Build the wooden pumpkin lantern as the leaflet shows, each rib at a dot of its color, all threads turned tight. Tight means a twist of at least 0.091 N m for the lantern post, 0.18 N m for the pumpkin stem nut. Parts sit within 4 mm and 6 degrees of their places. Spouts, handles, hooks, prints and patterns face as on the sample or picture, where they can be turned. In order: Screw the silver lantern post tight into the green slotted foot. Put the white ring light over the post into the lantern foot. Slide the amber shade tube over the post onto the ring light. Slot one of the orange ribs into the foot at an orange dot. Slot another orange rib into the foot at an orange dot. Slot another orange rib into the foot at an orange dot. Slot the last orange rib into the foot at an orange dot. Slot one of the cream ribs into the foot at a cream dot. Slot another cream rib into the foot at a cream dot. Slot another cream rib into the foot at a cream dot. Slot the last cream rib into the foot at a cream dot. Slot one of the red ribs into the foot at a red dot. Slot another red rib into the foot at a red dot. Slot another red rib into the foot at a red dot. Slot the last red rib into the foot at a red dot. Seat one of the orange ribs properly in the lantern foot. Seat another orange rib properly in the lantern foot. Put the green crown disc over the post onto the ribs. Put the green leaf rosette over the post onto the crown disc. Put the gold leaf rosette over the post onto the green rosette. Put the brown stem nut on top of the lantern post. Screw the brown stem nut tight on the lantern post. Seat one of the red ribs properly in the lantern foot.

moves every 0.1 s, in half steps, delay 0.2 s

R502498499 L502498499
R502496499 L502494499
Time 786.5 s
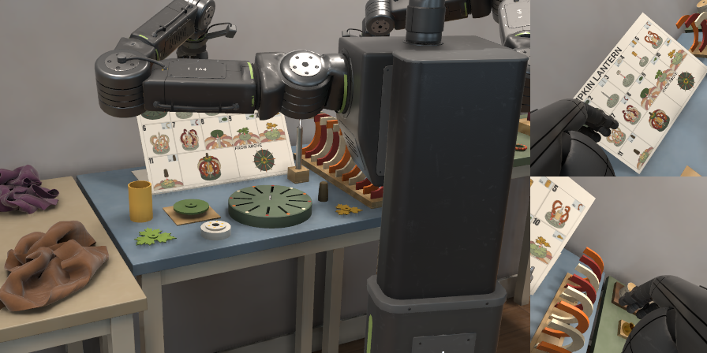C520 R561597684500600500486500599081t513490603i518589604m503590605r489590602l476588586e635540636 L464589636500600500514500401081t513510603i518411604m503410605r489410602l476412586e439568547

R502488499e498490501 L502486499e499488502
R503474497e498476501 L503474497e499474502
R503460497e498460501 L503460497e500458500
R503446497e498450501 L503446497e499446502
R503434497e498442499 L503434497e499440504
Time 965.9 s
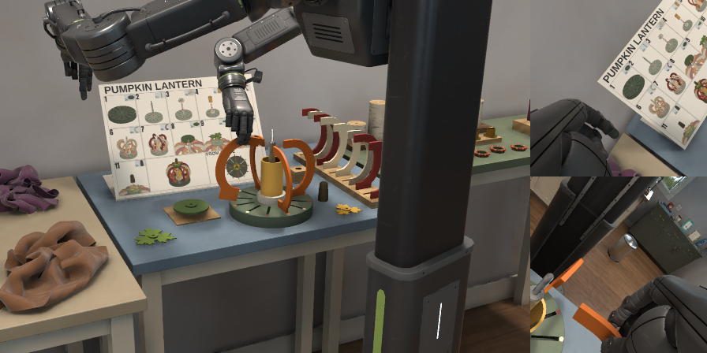C520 R488620634493600495535497406002t513532605i520546606m504546605r491536547l482535543e543546678 L402591629500600500509500400045t513500604i513421605m506463562r492466555l482468550e437551539

R501498496506500479500
R501502496506502479500
R501508496506502481500
R501510496505502483500
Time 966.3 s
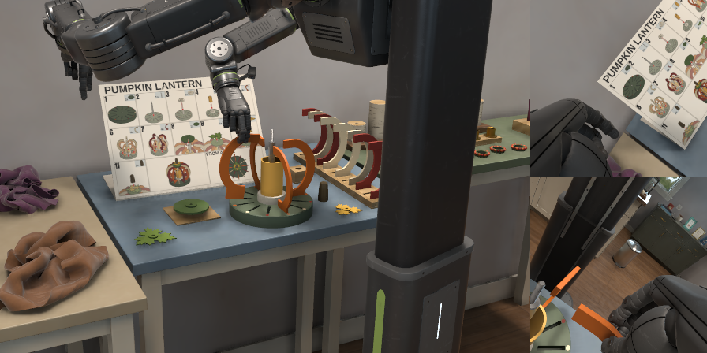C520 R488620633506600498535496406002t513532605i520547606m506547605r491536547l482535543e539545675 L402591629500600500509500400045t513500604i513421605m506463562r492466555l482468550e437551539

R502510494504500485500
R503506497505500489500
hold
hold
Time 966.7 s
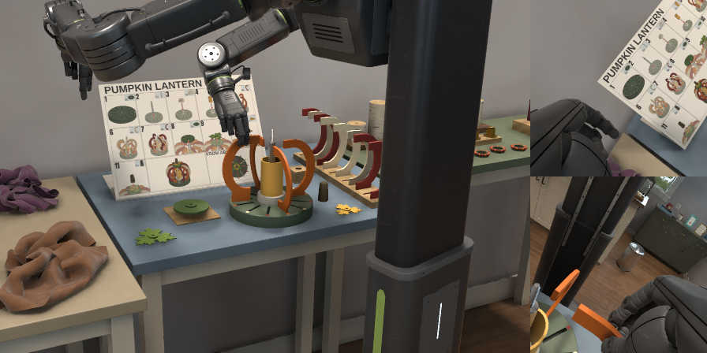C520 R488621633516599501534495406002t513532605i520547606m506547605r491536547l482535543e535547670 L402591629500600500509500400045t513500604i513421605m506463562r492466555l482468550e437551539

hold
hold
R502500501501498496500
R500502500502496492500e478502475
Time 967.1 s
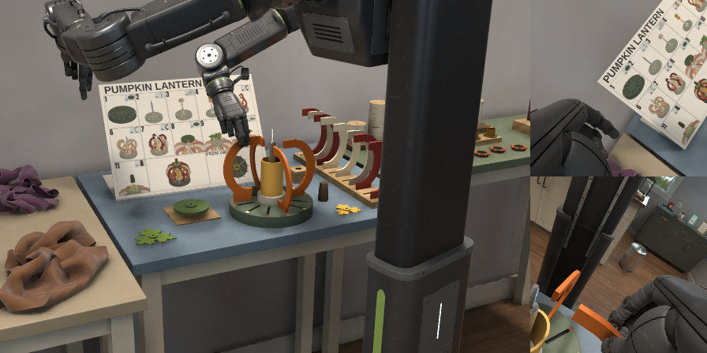C520 R488621633517598502534496406002t513532605i520547606m506547605r491536547l482535543e534547669 L402591629500600500509500400045t513500604i513421605m506463562r492466555l482468550e437551539

R500502500503494488500e468490468
R500502500505494489500e464480467
R500500500505496491500
R502498501
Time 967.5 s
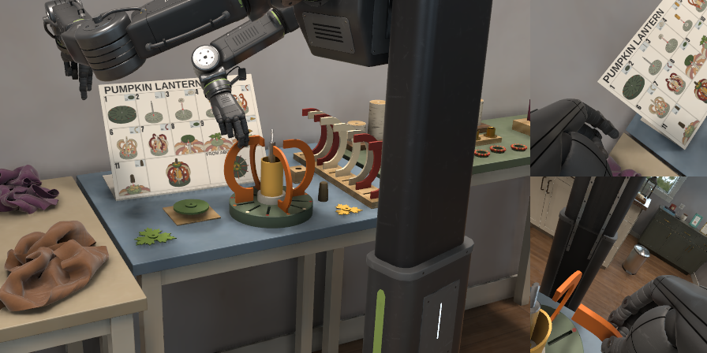C520 R487622633521598504535496407002t513532605i520547606m506547605r491536547l482535543e532547666 L402591629500600500509500400045t513500604i513421605m506463562r492466555l482468550e437551539

hold
hold
R504498501
hold
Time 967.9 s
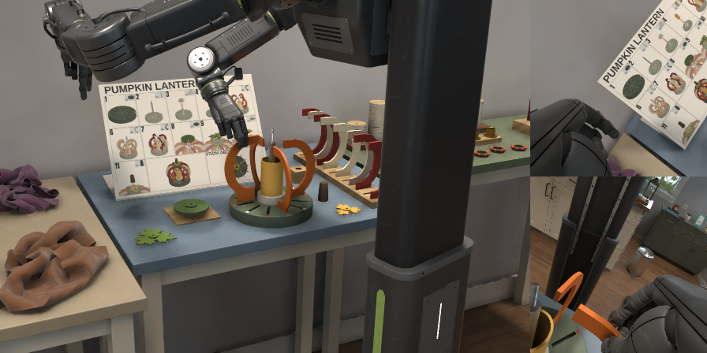C520 R487622633524597506536496407002t513532605i520547606m506547605r491536547l482535543e528545664 L402591629500600500509500400045t513500604i513421605m506463562r492466555l482468550e437551539

hold
hold
hold
R502502499t499512496i499494498
R502504499e493500490
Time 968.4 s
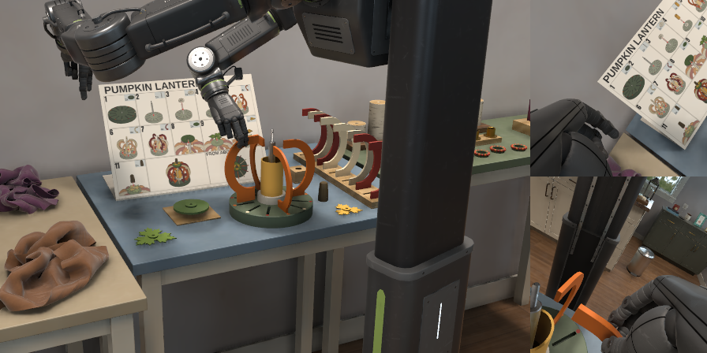C520 R487622633525597506536496407002t513532605i520547606m506547605r491536547l482535543e528545663 L402591629500600500509500400045t513500604i513421605m506463562r492466555l482468550e437551539

R502506499
R502508499
R501508496
R501508496
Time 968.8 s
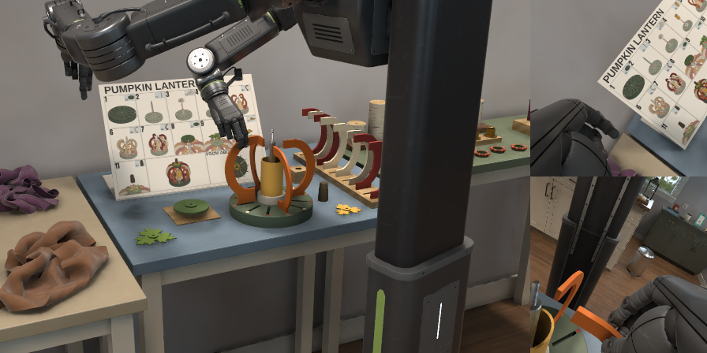C520 R487623633525597506536496407002t513532605i520546606m506547605r491536547l482535543e528545663 L402591629500600500509500400045t513500604i513421605m506463562r492466555l482468550e437551539

R499508496
R504498501
hold
hold
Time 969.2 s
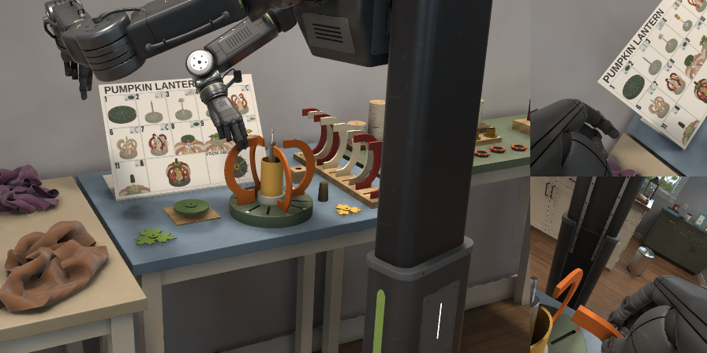C520 R487624633525597506537496407001t513532605i520546606m506546604r491536547l482535543e527545662 L402591628500600500509500400045t513500604i513421605m506463562r492466555l482468550e437551539

hold
hold
hold
R504492499
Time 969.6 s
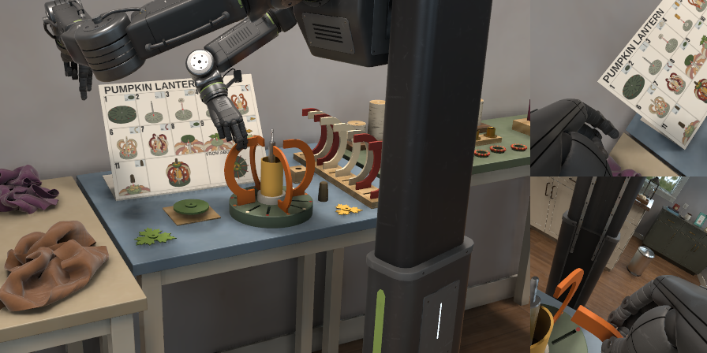C520 R487623633525597506536496407002t512532605i520546606m506546604r491536547l482535543e527545662 L402591629500600500509500400045t513500604i513421605m506463562r492466555l482468550e437551539

R504488499
R504486499t501513495m499495498
hold
hold
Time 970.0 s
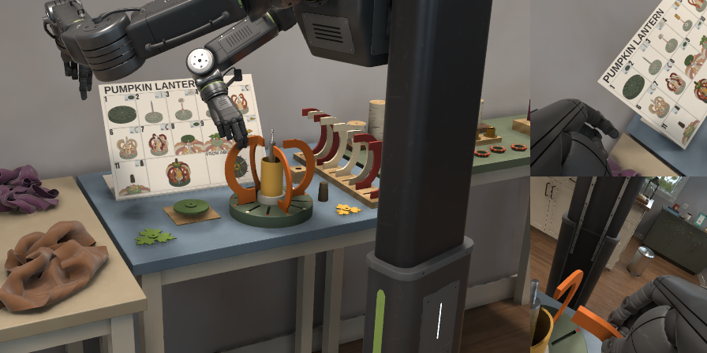C520 R487623633524597506536496407002t512532605i520546606m506546604r491536547l482535543e528545663 L402591629500600500509500400045t513500604i513421605m506463562r492466555l482468550e437551539

hold
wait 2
R501502502
R496504505499500502500
R496506505
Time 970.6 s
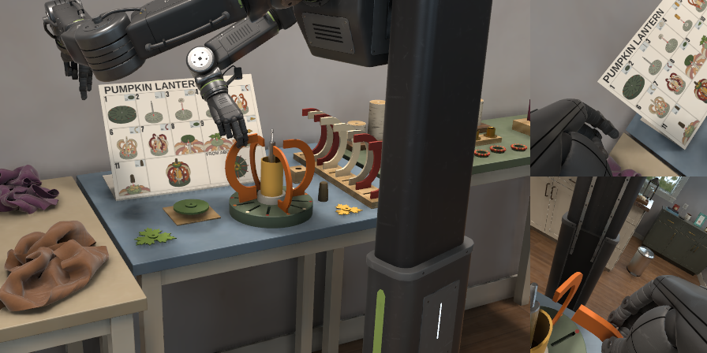C520 R487622633524597506536496407002t513532605i520546606m505547605r491536547l482535543e528544663 L402591629500600500509500400045t513500604i513421605m506463562r492466555l482468550e437551539

R499506502
R500508500
R501508496e490504485
R499508496e490502483
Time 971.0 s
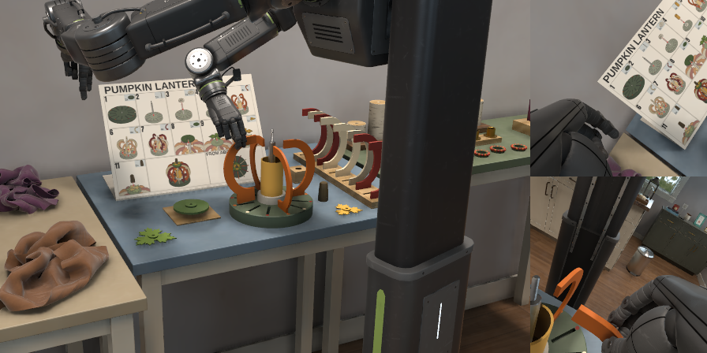C520 R486623634524597505537496407002t513532605i520546606m505547605r491536547l482535543e527545662 L402591629500600500509500400045t513500604i513421605m506463562r492466555l482468550e437551539

R499508498e489502482
R500508500
R506508502
R509508505
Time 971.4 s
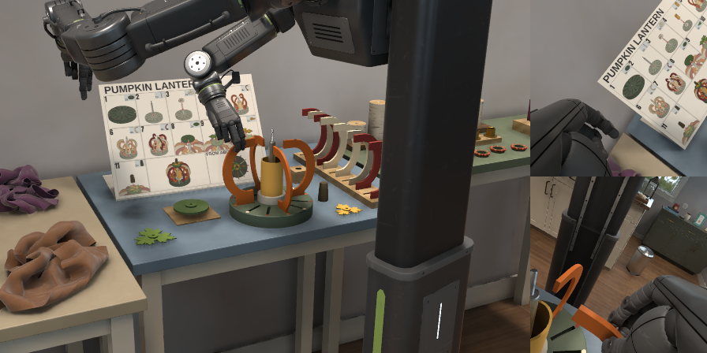C520 R485624633524597505536496407002t513532605i520546606m505547605r491536547l482535543e526545660 L402591629500600500509500400045t513500604i513421605m506463562r492466555l482468550e437551539

R512508508
R514508508
R515508506
R515508506
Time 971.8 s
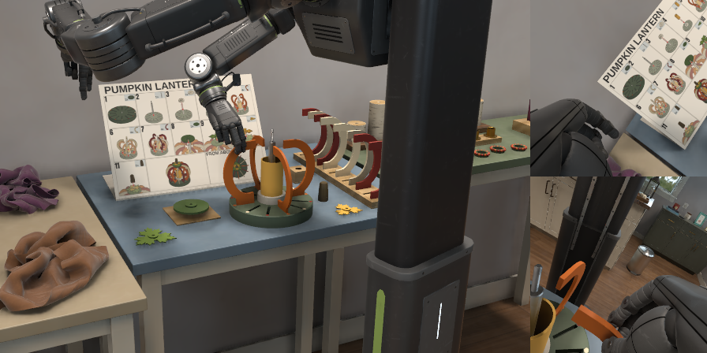C520 R486626634524597505536496407002t513532605i520546606m505547605r491536547l482535543e526546660 L402591629500600500509500400045t513500604i513421605m506463562r492466555l482468550e437551539

R515506506e510514507
R513506506
hold
Rm500496499
